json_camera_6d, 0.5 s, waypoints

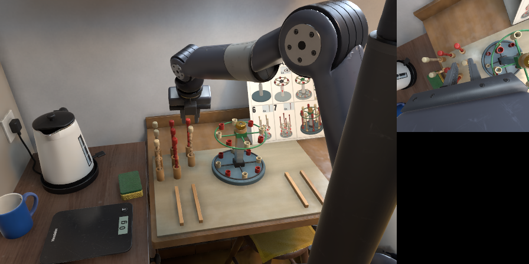R -24 -40 892, -1 54 84, 100 -5 5, 26. Base. Camera 623, -2 -85 -53
{"arm": {"position": [-0.024, -0.040, 0.892], "rotation": [-0.066, -0.838, 0.542, 0.998, -0.049, 0.046], "gripper": 0.026}, "base": [0.000, 0.000, 0.000]}

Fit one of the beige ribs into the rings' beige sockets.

{"arm": {"position": [-0.023, -0.011, 0.911], "rotation": [-0.083, -0.836, 0.542, 0.996, -0.060, 0.061], "gripper": 0.026}, "base": [0.000, 0.000, 0.000]}
